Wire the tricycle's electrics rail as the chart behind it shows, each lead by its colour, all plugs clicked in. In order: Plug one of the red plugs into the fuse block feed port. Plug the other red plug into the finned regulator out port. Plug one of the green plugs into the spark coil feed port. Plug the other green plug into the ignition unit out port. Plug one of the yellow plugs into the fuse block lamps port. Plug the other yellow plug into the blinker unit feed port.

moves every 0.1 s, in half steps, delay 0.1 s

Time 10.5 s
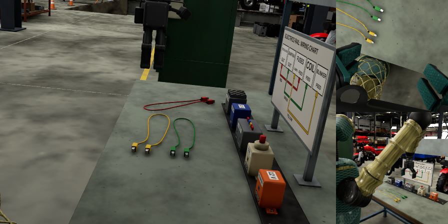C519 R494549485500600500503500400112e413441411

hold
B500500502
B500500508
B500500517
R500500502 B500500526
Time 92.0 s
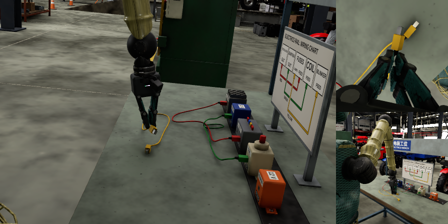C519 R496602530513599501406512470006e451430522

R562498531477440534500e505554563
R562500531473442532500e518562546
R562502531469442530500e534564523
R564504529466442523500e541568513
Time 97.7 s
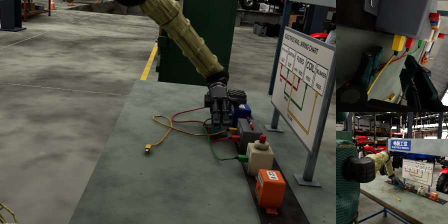C519 R553609549502553415492416447045e472506544

hold
Re493500509
Re484498519
Re484500521
R498494502502500500500e485490517
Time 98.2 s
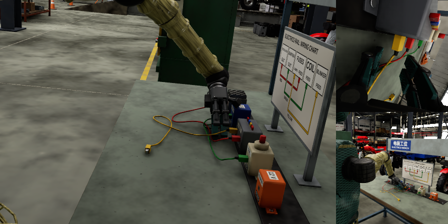C519 R553609549502553415492416447045e471506546

R494488505510500499500
R483478507518500499500
R464468503526500500500
R446468498534508501500
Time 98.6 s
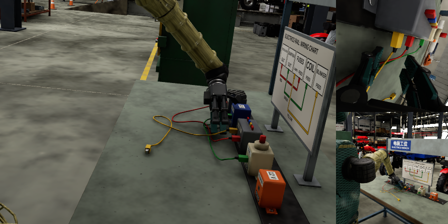C519 R551607550502559419491419441045e469499548

R437472489538522499500
R433480483540536497500
R432484478541548495500
R432486476541554491500e513404411
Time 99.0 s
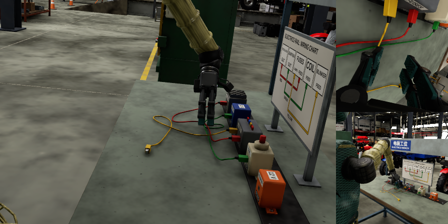C519 R538601548494578438480438424045e468473540

R432490474539556487500
R432492472537556485500
R434494473536558481500
R434496471532558477500
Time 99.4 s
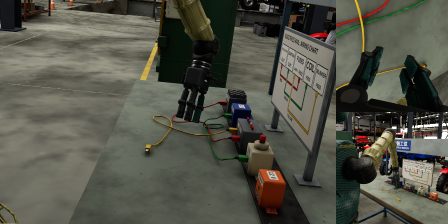C519 R523599543484593467445464425045e468452523

R436498469528556474500
R436500467527556470500
R438502467523556468500
R439504465517556465500
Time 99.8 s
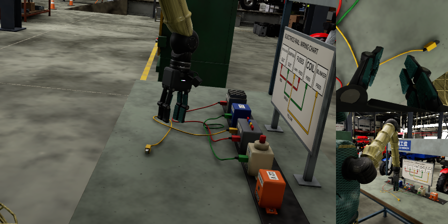C519 R510599536496600494413493451045e461436513

R441508465513556465500
R445512463509552463500
R449518464505544462500
R460520469503534468500
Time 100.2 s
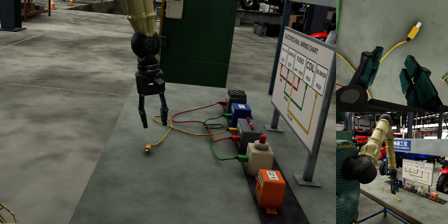C519 R497601528522598501403522491045e450429523

R480522480502520476500e481532567
R495520490499508486500e492530548
R500512496498502494500e498516524
Re499504508
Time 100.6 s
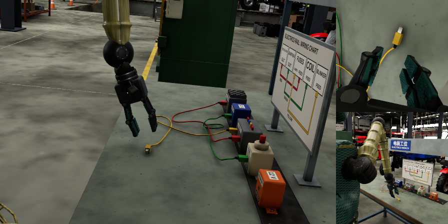C519 R491605523540592497409540508045e446435537

hold
hold
R504512500500500500472
R508524499
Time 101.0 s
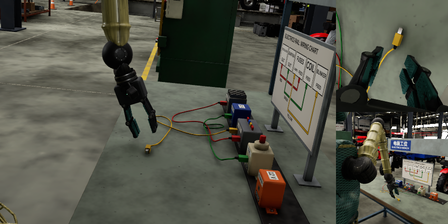C519 R492605523541591496409541508045e446435538

R512532497
R514532497
R510528497
R508518499
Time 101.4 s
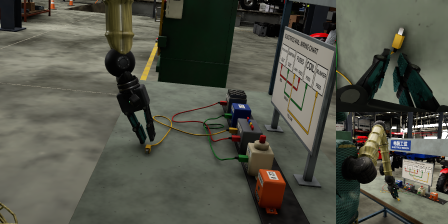C519 R494611523540591497409541508017e451441538

R504510500
R502506500
hold
hold
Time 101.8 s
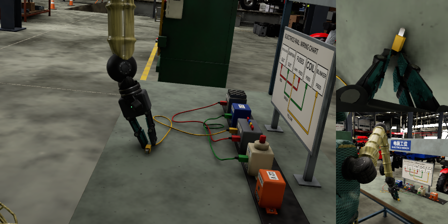C519 R495614522540591496409541508017e453444538

R500502500500500500483
hold
hold
hold
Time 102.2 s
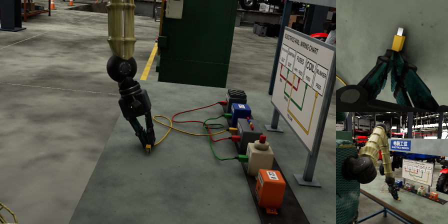C519 R495615522540591496409540508008e453444538

R500496500
R500488500
R500478500
R500470502
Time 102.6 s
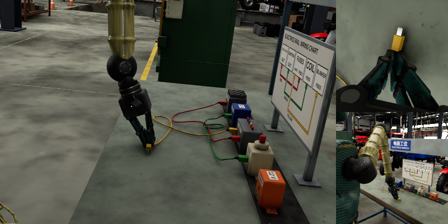C519 R495614522541591496409541508007e453443538

R500470502
R500474500
R500484500
hold
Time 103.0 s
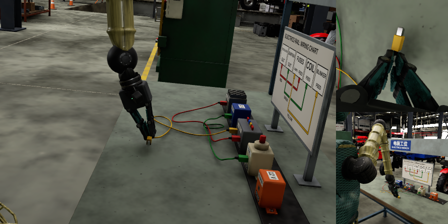C519 R495608523541591496409541508007e449438536

R500498500
hold
hold
R503488492499490508500
R508478481499480516500
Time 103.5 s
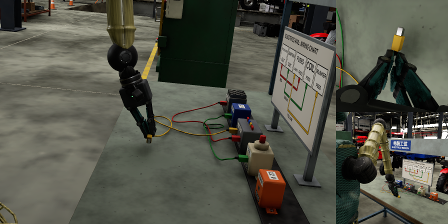C519 R495607523540591497409541508007e449437536

R517478465498470524500e537464391
R524482452498462530500e549470362
R529484440493456536500e555480340
R534486427489448539500e555494338
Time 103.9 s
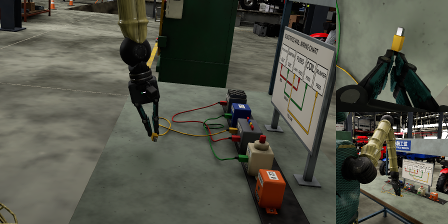C519 R498602516525597502404525488007e456430514

R539488419482444543500e552512356
R541492415478442542500e545526393
R543494415473442538500e537536443
R543496417467440533500e531540488
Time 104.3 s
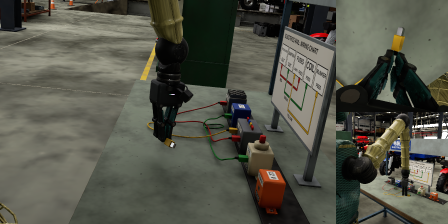C519 R506600499495600495414493449007e466432484

R545496417463440531500
R547500418460442527500
R549502420458442521500
R549502422457442517500e512548593
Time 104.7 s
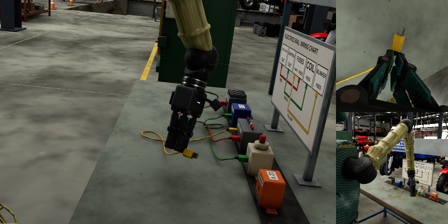C519 R514599483481593470444464425007e473440484

R551502422453446512500e510554601
R554504424451452508500
R556510428453464506500
R557514436456480502500
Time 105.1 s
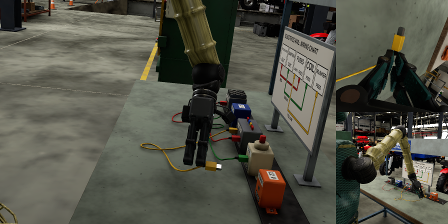C519 R527600463491573432484432429007e476452503

R552516450462492499500
R538516473472496500500e515576539
R523512490482498499500e510550521
hold
